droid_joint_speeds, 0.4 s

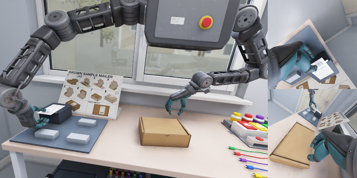R joints 22 51 -115 136 -11 -46 23, 14 -46 949, 0 0 -100, 3 100 0, 31, tips 15 24 124, 21 70 125, 4 70 125, -12 70 121. L joints -41 69 -87 62 -93 -75 7, -115 628 902, 96 0 -29, 29 0 96, 30, tips 15 -24 124, 21 -69 125, 4 -69 125, -12 -70 121. Torso joints 565. Base. Camera -611 145 1230, 96 7 -27, 10 -99 9

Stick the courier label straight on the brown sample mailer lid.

[0.00, 0.00, 0.00, 0.00, 0.00, 0.00, 0.00, 0.67, 0.000, 0.000, 0.000, 0.000, 0.000, 0.000, 0.000, 0.000, 0.000, 0.000, 0.000, 0.000, 0.03, 0.05, 0.01, 0.07, 0.00, 0.04, -0.02, 0.69, 0.000, 0.000, 0.000, 0.000, 0.000, 0.000, 0.000, 0.000, 0.000, 0.000, 0.000, 0.000, 0.000, 0.000, 0.000, 0.000]
